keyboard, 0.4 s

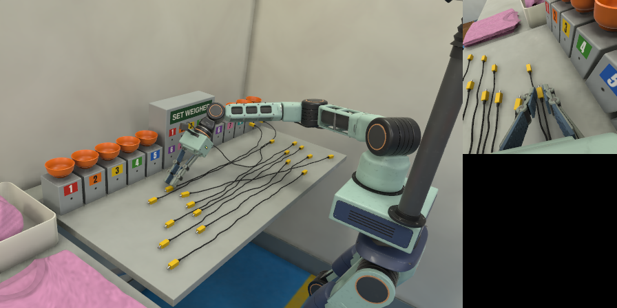R -129 659 1152, -44 71 -55, -78 1 63, 18. Camera 1518, 5 42 90, 99 -11 0

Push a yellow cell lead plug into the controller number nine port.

> d1 f8
